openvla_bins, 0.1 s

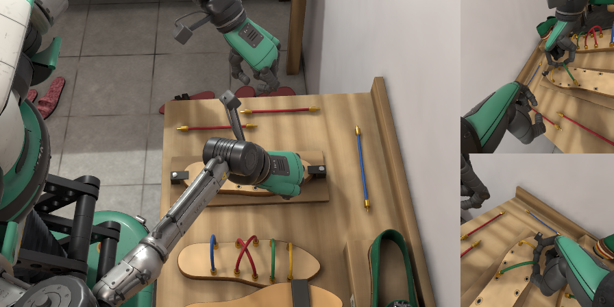R 76 47 1007, -13 35 93, 98 -10 17, 0, tips 18 37 107, 24 52 108, 7 45 62, -10 43 56, -22 42 51. L 46 -127 1055, 4 54 84, -83 -45 33, 7, tips 18 -31 106, 18 -63 108, 6 -44 74, -10 -40 66, -21 -39 60. Base. Camera 1813, -3 -54 -84

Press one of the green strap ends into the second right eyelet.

128 128 128 128 125 131 1 128 128 128 128 128 128 128 128 128 128 128 128 128 128 128 128 128 128 128 128 128 18 128 128 128 128 128 128 128 128 128 128 128 128 128 128 128 128 128 128
